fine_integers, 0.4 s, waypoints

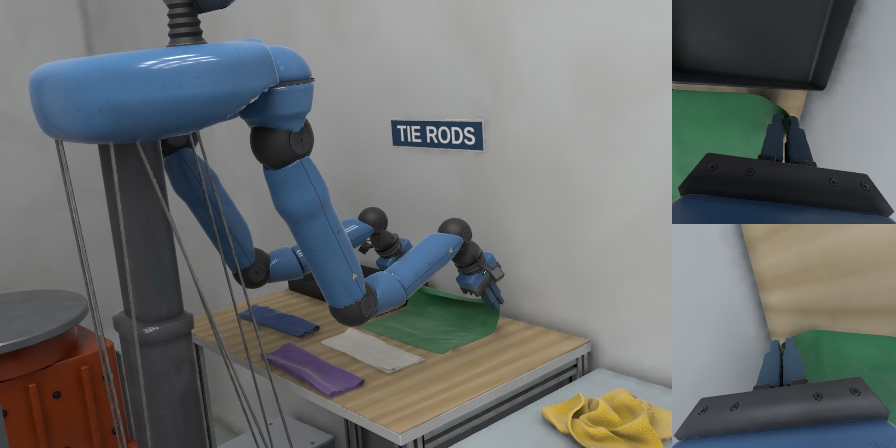R 641 -193 937, 54 0 -84, -84 1 -54, 7. L 631 77 935, 53 0 -85, 85 0 53, 10. Base. Camera -686 -1379 1544, 58 78 -22, 79 -61 -9
64089,-19307,93706,-18943,19086,-5543,741,63129,7716,93538,19088,19028,5487,976,0,0,0

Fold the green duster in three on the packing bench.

62424,-19306,92210,-20273,20409,-3577,446,62142,7928,92081,20429,20211,3551,479,-12,0,0
